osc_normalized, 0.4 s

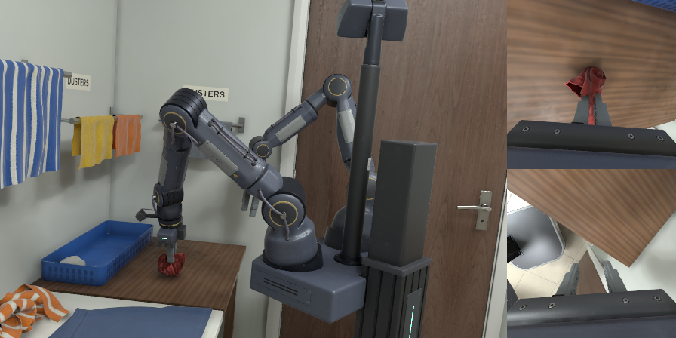R 400 -32 193, 16 -3 -99, 96 -20 17, 40. L 441 254 70, 20 -26 -94, 56 -76 33, 8. Base. Camera -678 1130 552, 67 -73 -13, -73 -68 8

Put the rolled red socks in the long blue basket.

[0.000, 0.000, 0.000, 0.000, 0.000, 0.000, 0.27, 0.011, 0.010, 0.147, -0.047, -0.031, 0.165, 1.00, 0.000, 0.000, 0.000]
